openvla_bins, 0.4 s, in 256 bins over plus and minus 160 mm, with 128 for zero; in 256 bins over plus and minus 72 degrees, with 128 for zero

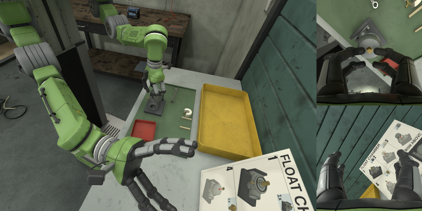R 36 145 278, 90 28 -34, -23 96 18, 126, tips 18 -74 147, 18 74 147, -18 74 147, -18 -74 147. L -24 -58 707, -6 69 72, 55 63 -55, 17, tips 18 16 130, 18 -16 131, -18 -16 130, -18 16 130. Base. Camera 591, 7 -69 -72

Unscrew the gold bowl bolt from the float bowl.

128 128 128 128 128 128 255 128 128 128 128 128 128 128 128 128 128 128 128 127 119 136 122 188 191 33 128 128 128 128 128 128 128 128 128 128 128 128 128 128 128
